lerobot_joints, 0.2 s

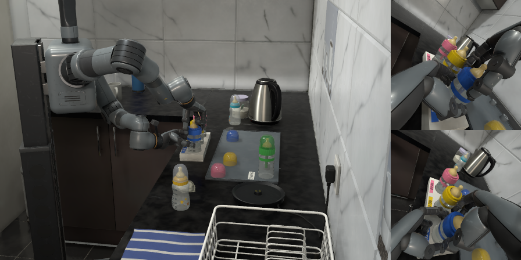R joints 94 83 -116 133 51 -26 50, 496 -131 117, -1 1 -100, 74 67 0, 66, tips 17 6 124, 27 88 125, 6 88 125, -13 41 66. L joints 24 -2 -66 92 122 95 -20, 495 -132 65, 90 -34 -26, -35 -94 -1, 48, tips 16 -14 124, 26 -79 125, 6 -79 125, -14 -43 56. Torso joints 718. Base. Camera 138 -1927 727, 19 93 -32, 98 -20 -1
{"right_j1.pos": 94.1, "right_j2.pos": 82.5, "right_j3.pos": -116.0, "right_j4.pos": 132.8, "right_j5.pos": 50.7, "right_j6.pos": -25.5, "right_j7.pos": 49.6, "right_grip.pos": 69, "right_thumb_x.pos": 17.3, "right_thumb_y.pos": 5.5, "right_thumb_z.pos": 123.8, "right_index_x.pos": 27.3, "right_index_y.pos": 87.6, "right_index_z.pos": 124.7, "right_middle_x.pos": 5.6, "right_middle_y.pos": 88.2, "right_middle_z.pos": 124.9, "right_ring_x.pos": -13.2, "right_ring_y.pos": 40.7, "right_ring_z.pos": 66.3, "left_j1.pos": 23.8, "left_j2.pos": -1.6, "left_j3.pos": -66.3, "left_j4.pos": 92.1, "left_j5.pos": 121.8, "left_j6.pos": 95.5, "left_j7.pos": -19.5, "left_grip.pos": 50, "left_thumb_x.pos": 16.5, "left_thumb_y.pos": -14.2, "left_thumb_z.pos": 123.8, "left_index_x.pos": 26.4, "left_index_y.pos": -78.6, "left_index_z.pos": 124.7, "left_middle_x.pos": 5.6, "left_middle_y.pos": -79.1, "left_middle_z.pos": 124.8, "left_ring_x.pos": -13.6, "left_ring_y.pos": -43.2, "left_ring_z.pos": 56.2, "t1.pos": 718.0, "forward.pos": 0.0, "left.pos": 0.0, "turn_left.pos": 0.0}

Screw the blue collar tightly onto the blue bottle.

{"right_j1.pos": 103.2, "right_j2.pos": 80.0, "right_j3.pos": -123.4, "right_j4.pos": 130.4, "right_j5.pos": 70.5, "right_j6.pos": -18.0, "right_j7.pos": 25.4, "right_grip.pos": 68, "right_thumb_x.pos": 17.4, "right_thumb_y.pos": 5.1, "right_thumb_z.pos": 123.8, "right_index_x.pos": 27.5, "right_index_y.pos": 87.3, "right_index_z.pos": 124.7, "right_middle_x.pos": 5.6, "right_middle_y.pos": 88.3, "right_middle_z.pos": 124.9, "right_ring_x.pos": -13.4, "right_ring_y.pos": 40.7, "right_ring_z.pos": 65.7, "left_j1.pos": 23.8, "left_j2.pos": -1.6, "left_j3.pos": -66.3, "left_j4.pos": 92.0, "left_j5.pos": 121.8, "left_j6.pos": 95.4, "left_j7.pos": -19.4, "left_grip.pos": 35, "left_thumb_x.pos": 21.4, "left_thumb_y.pos": -57.4, "left_thumb_z.pos": 109.6, "left_index_x.pos": 24.5, "left_index_y.pos": -55.3, "left_index_z.pos": 119.6, "left_middle_x.pos": 5.6, "left_middle_y.pos": -57.5, "left_middle_z.pos": 118.5, "left_ring_x.pos": -13.5, "left_ring_y.pos": -43.2, "left_ring_z.pos": 56.2, "t1.pos": 718.9, "forward.pos": 0.0, "left.pos": 0.0, "turn_left.pos": 0.0}
